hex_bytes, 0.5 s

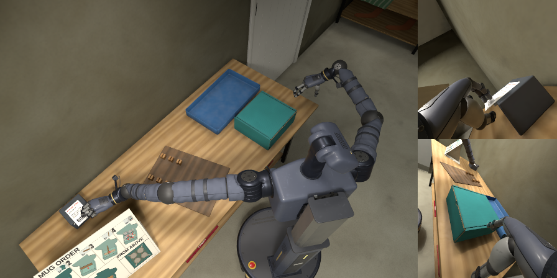R 464 1276 1100, -17 99 -1, -98 -17 -6, 96, tips 15 -12 122, 24 104 125, 6 106 125, -10 40 66, -21 39 60. L -662 1372 481, -65 67 -36, 58 75 32, 27, tips 15 -26 124, 23 -67 125, 6 -68 125, -10 -40 66, -21 -39 59. Base. Camera 1451, -5 84 54, 100 6 0

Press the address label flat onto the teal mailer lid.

8008008008008008000008008008008008008008008008008008008008008008008027F87FA800800800E477FF79A7FE8008768017FF8817FF800800800800800800800800800
